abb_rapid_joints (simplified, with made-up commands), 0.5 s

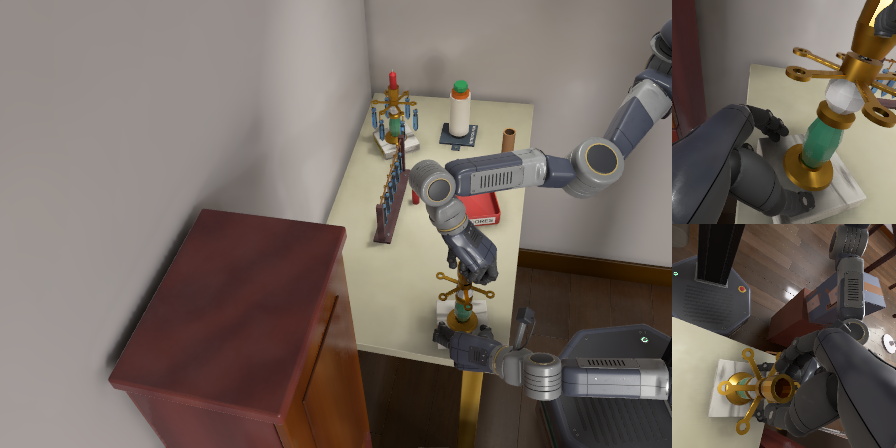R joints -37 84 62 29 -44 -115 -132, 535 50 207, 18 -11 -98, -83 51 -21, 38, tips 15 20 124, 24 74 125, 7 73 125, -10 40 66, -21 39 60. L joints 53 27 -68 75 80 -45 -7, 541 83 41, -3 -77 -64, -99 12 -9, 73, tips 21 -4 125, 24 -92 126, 9 -92 125, -10 -41 65, -21 -40 58. Torso joints 586. Base. Camera 724 829 1215, 5 -68 -73, -99 5 -11
T_ROB_R: MoveAbsJ [-37.3,83.9,62.1,29.3,-43.9,-115.2,-131.8], v10, fine, tool0;
T_ROB_R: g_MoveTo 38.0;
T_ROB_R: Set_thumb [14.8,20.5,124.3];
T_ROB_R: Set_index [24.0,73.5,124.9];
T_ROB_R: Set_middle [6.5,73.3,125.1];
T_ROB_R: Set_ring [-9.8,40.4,66.1];
T_ROB_R: Set_little [-21.0,38.7,59.6];
T_ROB_L: MoveAbsJ [53.5,26.9,-67.9,74.7,79.7,-44.5,-7.2], v10, fine, tool0;
T_ROB_L: g_MoveTo 72.6;
T_ROB_L: Set_thumb [20.6,-4.2,125.1];
T_ROB_L: Set_index [23.7,-91.7,125.7];
T_ROB_L: Set_middle [8.6,-91.8,125.2];
T_ROB_L: Set_ring [-9.6,-40.8,64.6];
T_ROB_L: Set_little [-21.3,-39.7,58.3];
Set_torso [586.0];
Set_base [0.0,0.0,0.0];

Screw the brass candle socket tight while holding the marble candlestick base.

T_ROB_R: MoveAbsJ [-34.9,89.4,78.1,16.7,-66.6,-115.2,-151.7], v150, fine, tool0;
T_ROB_R: g_MoveTo 37.7;
T_ROB_R: Set_thumb [15.0,20.7,124.4];
T_ROB_R: Set_index [24.0,73.5,125.4];
T_ROB_R: Set_middle [6.5,74.1,125.6];
T_ROB_R: Set_ring [-9.8,40.6,65.7];
T_ROB_R: Set_little [-20.7,38.7,59.6];
T_ROB_L: MoveAbsJ [53.2,26.7,-68.2,74.3,79.3,-44.3,-7.2], v10, fine, tool0;
T_ROB_L: g_MoveTo 74.2;
T_ROB_L: Set_thumb [15.4,-2.3,124.9];
T_ROB_L: Set_index [23.7,-91.2,125.7];
T_ROB_L: Set_middle [6.3,-91.3,125.9];
T_ROB_L: Set_ring [-9.7,-40.7,63.9];
T_ROB_L: Set_little [-21.0,-39.7,58.4];
Set_torso [584.3];
